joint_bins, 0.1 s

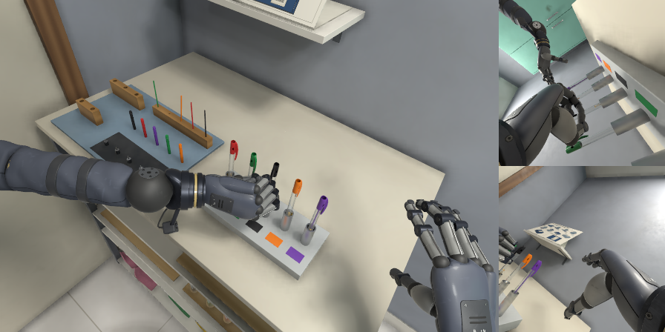R joints 10 60 -38 94 26 37 29, 542 -253 181, 68 60 -42, 32 28 91, 96, tips 15 -12 123, 21 106 124, 4 106 125, -13 107 122, -28 104 102. L joints 25 29 -63 101 -40 -15 -9, 549 -20 121, 98 -13 -14, 13 99 -1, 0, tips 17 -39 105, 19 -50 107, 7 -45 64, -10 -42 57, -21 -41 52. Torso joints 816. Base. Camera 214 -182 553, 58 38 -72, 61 -79 8

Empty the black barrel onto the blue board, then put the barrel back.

128 128 128 128 128 128 128 255 128 128 128 128 128 128 128 128 128 128 128 128 128 128 128 125 127 130 127 125 130 128 0 128 128 128 128 128 128 128 128 128 128 128 128 128 128 128 128 128 128 128
